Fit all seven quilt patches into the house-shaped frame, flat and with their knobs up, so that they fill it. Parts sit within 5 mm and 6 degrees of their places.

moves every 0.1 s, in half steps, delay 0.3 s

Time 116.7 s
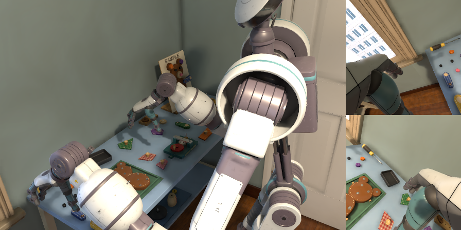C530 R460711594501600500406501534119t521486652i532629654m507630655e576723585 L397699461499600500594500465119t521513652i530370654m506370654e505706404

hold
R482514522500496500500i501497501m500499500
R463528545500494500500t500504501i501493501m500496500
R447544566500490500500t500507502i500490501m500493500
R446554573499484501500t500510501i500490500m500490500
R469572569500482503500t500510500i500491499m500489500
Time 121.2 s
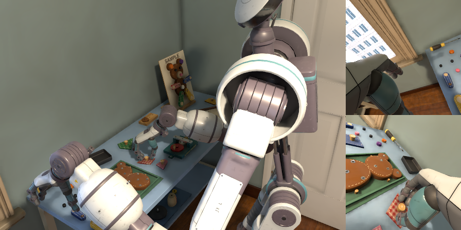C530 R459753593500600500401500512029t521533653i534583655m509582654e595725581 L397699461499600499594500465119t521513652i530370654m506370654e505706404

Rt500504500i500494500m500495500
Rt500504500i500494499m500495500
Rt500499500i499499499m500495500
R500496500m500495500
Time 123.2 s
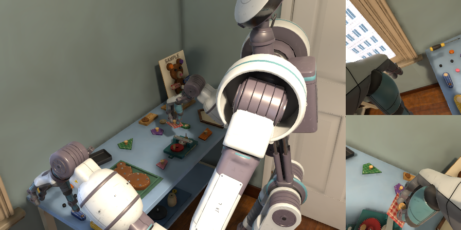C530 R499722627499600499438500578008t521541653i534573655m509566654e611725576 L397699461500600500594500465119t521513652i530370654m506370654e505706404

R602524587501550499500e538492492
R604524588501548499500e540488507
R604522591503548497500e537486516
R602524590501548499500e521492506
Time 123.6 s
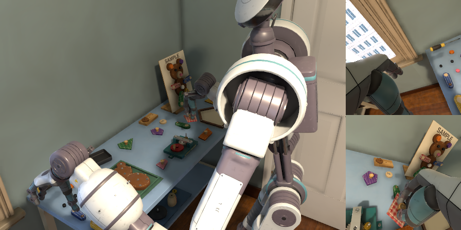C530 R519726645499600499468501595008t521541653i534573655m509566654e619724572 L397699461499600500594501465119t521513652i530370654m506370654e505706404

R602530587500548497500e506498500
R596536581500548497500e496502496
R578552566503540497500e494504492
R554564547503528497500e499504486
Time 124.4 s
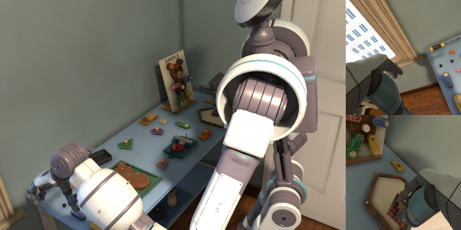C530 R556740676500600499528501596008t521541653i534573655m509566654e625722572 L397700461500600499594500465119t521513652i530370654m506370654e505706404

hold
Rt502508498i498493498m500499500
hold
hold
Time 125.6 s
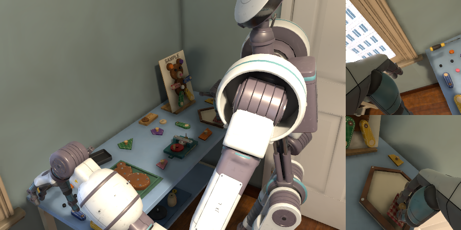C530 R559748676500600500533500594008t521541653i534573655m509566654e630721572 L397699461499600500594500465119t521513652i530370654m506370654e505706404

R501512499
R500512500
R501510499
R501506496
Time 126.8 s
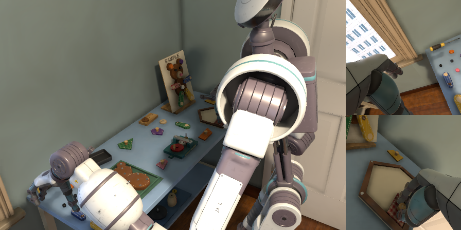C530 R560752674499600499535501594008t521541653i534573655m509566654e633720570 L397699461500600499594500465119t521513652i530370654m506370654e505706404

hold
R500500500500500500500
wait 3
Rt501506499i499495499m500499500
R500502500t500501500i500499500m500499500
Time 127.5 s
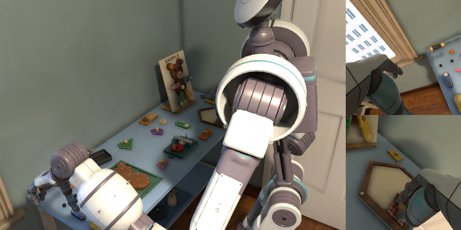C530 R560752674499600500535501594008t521541653i534573655m509566654e633720570 L397699461499600499594500465119t521513652i530370654m506370654e505706404

R500504500499500499500t500499500i500501500m500501500
hold
Rt500499500i500501500m500502500
Rt500499500i500502500
Rt500496500i500505500m500504500
Rt500492500i500509500m500511500
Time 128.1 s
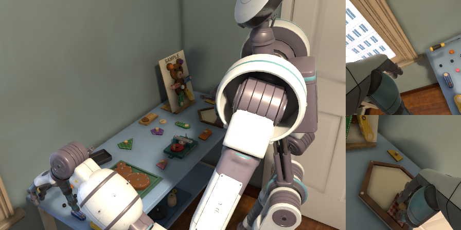C530 R560752674500600499535501594011t521540653i534574655m509568655e633720570 L397699461499600500594500465119t521513652i530370654m506370654e505706404

Rt501490500i500510500m500514500
Rt501491500i500508500m500509500
Rt500494500i500506500
Rt499500500m500501500
R501494499t500501500i500502500m500501500
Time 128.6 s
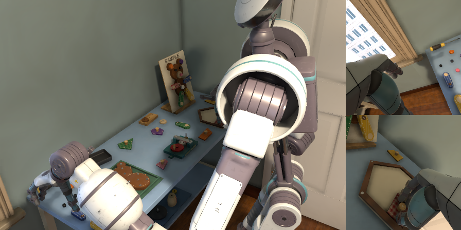C530 R560752674500600499535501594028t522532653i534582654m509580654e633720570 L397699461499600500594500465119t521513652i530370654m506370654e505706404

R498468496t500502500i500500501
R490438488500498500500t500503500i500497500
R469416471500490500500t500503500i500495500e497498521
R449416450500482500500t500503500e497498521
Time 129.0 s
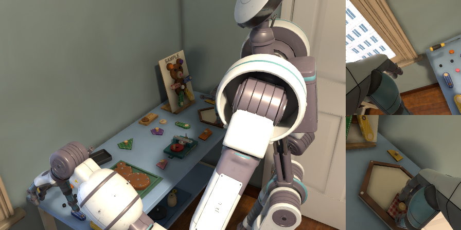C530 R560751674500600499535501594033t521531653i534586654m509581654e633720570 L397699461499600499594500465119t521513652i530370654m506370654e505706404

R426436426501476499500e490502510
R412462410500474500500e482506499
R404480403500474500500e476510494
R404486403500474500500e469512493
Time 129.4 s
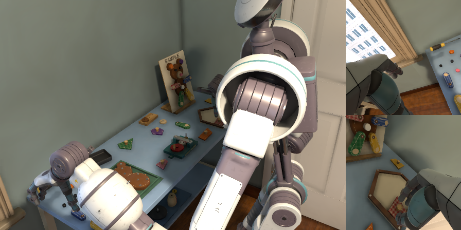C530 R552735667500600500527500596027t522534653i534582655m509582654e632720574 L397699461499600499594500465119t521513652i530370654m506370654e505706404

R404490403499474501500e463512493
R403490405497474500500e457512496
R403490405497474500500e450514498
R402492403499474501500e447514495
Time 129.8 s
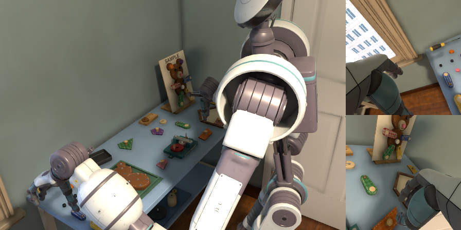C530 R534731647500600501509499600026t522535653i534581655m509582654e628721573 L397699461500600499594500465119t521513652i530370654m506370654e505706404

R403498402499474501500e446514494
R404498403499474501500e442512492
R404502403497474500500e439512490
R403504405497474500500e436510487
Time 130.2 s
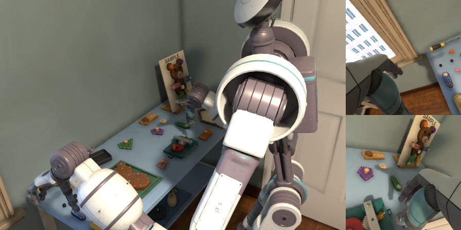C530 R514729627500600501491499600026t522535653i534581655m509582654e618724572 L397700461500600499594500465119t521513652i530370654m506370654e505706404

R403506405499474501500e436508484
R404508403499474501500e436508481
R404508403499474501500e434508480
R403506405499474501500e430504479
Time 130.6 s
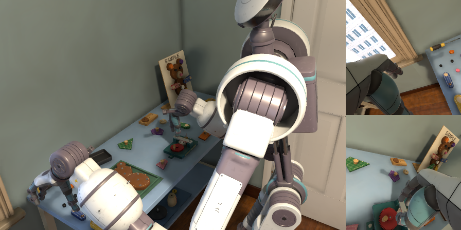C530 R494729608501600501473499596026t522535653i534581655m509582654e606726570 L397699461499600499594500465119t521513652i530370654m506370654e505706404

R403508405499474501500e428502477
R404508403499474501500e428500477
R404508403496474502500e428498474
R403506405496474502500e428494474
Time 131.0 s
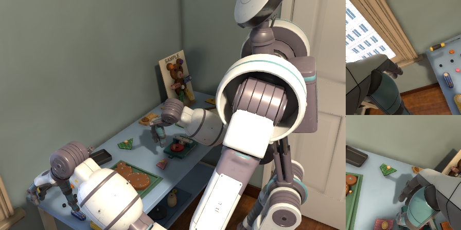C530 R475731588501600501456499590026t522535653i534581655m509582654e592728567 L397699461499600499594500465119t521513652i530370654m506370654e505706404

R403508405499474501500e427490473
R404510403499474501500e428488472
R404512403499474501500e428488472
R406514404497476503500e424482503
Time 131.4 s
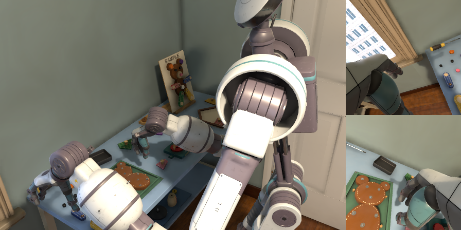C530 R455732568501600500440500580026t522535653i534581655m509582654e576727562 L397699461499600499594500465119t521513652i530370654m506370654e505706404

R412522410499476501500e426478530
R419526422499478501500e428474542
R435532437496484502500e441474538
R454530455496490502500e456478538
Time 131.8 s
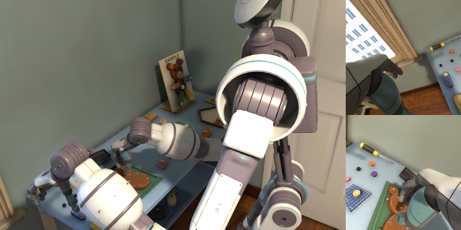C530 R436735548501600501427500569026t522535653i534581655m509582654e560724558 L397700461500600499594500465119t521513652i530370654m506370654e505706404

R478518477e478488526
hold
hold
hold
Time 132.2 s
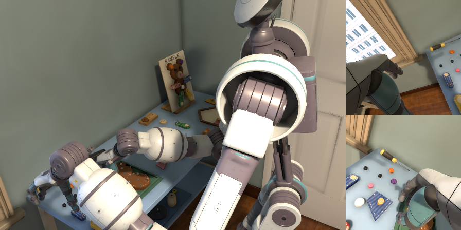C530 R424740536501600501420500561026t522535653i534581655m509582654e547719565 L397699461499600499594500465119t521513652i530370654m506370654e505706404

R477514481
R455528463
R449540458
R459546468e469486493
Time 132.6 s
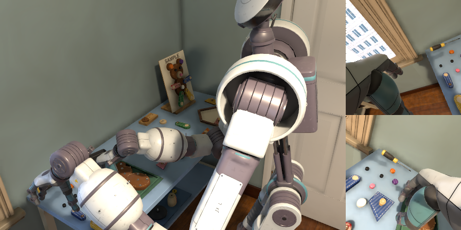C530 R424741536500600500421500561026t522535653i534581655m509582654e546719567 L397699461499600499594500465119t521513652i530370654m506370654e505706404

R477546481e477486519
R490536493e488492522
R497520500
R500510500
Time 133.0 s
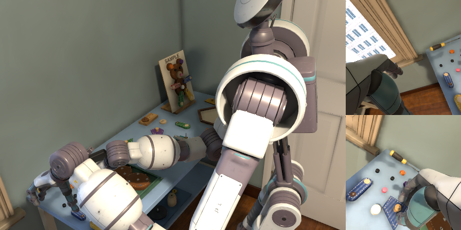C530 R415749528501600500421501561026t522535653i534581655m509582654e540716561 L397700461500600499594500465119t521513652i530370654m506370654e505706404

hold
hold
Ri500498500m500499500
R499502501t500504500i500495500m500495500
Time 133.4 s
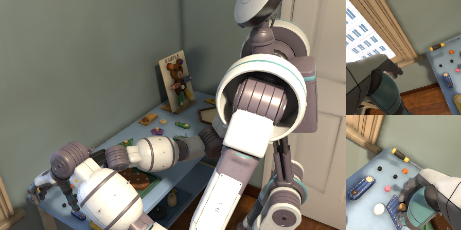C530 R414753528500600500421500561026t522535653i534581655m509582654e538715564 L397699461499600499594500465119t521513652i530370654m506370654e505706404

Ri500495500
Rt500504500i500495500m500495500
Rt500504500i500495500m500495500
Ri500495500m500495500
Rt499504500i500494500m500495500
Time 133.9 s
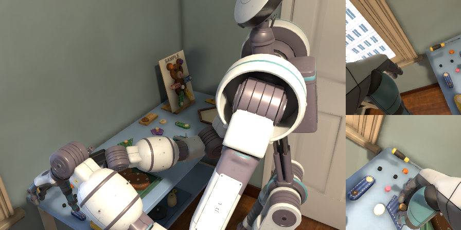C530 R414753528500600500421500561020t522537653i534577655m509578654e538715564 L397699461499600499594500465119t521513652i530370654m506370654e505706404

R500494500t499500500i500499500m500499500
R503470503t500504499i499498499m500499499
R507442510t501508497i499498498m500498498
R525418529500506500500t501510497i499496498m500496498
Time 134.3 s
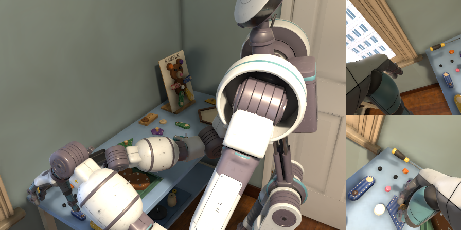C530 R414753528500600500421500561012t522540653i534572655m509573655e538715564 L397699461499600500594500465119t521513652i530370654m506370654e505706404

R546412548500514500500e514502529
R569432570500518500500i499495499e536510541
R584460589501520499500e558518549
R596486597500522497500e574522550
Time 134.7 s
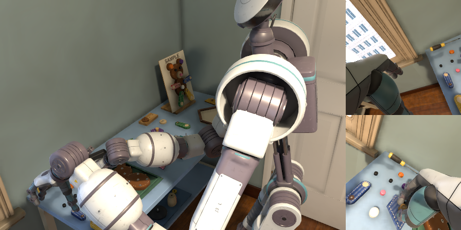C530 R416743530500600500421500562010t522542653i533572654m509573654e538715565 L397699461499600500594500465119t521513652i530370654m506370654e505706404

R596492600501522499500e578520551
R596494600501522499500e581516551
R596496600500522497500e583512549
R594496598500520497500e584508548
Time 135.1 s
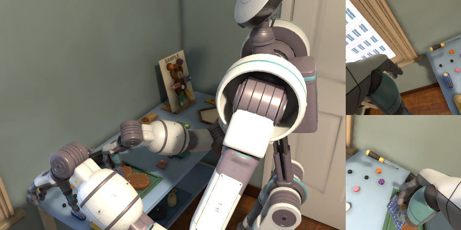C530 R431733547499600499431500572010t522542653i533571655m509573654e549718575 L397700461500600500594500465119t521513652i530370654m506370654e505706404

R597498598500520497500e585504546
R597498598503522497500e587502545
R596496600503522497500e587498545
R594494598501522499500e588492543
